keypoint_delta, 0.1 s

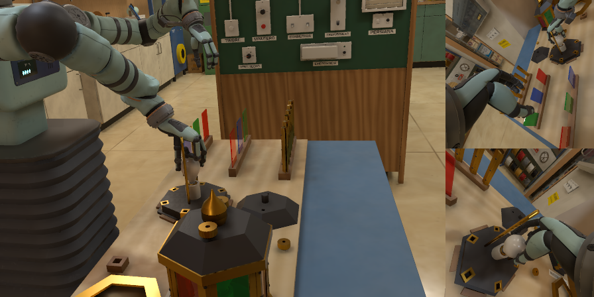R -105 373 905, 0 100 0, 93 0 -38, 18, tips -4 18 105, 30 59 105, 5 37 60. L -70 203 1240, 0 100 -1, -64 1 77, 42, tips 12 -12 105, 17 -67 106, 3 -66 105. Base. Camera 491, -3 35 94, 100 8 0

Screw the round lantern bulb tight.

R500500500512500494487500505t507505500i494494499m500500500 L500500500503500496497500503t500500500i500500500m500501500
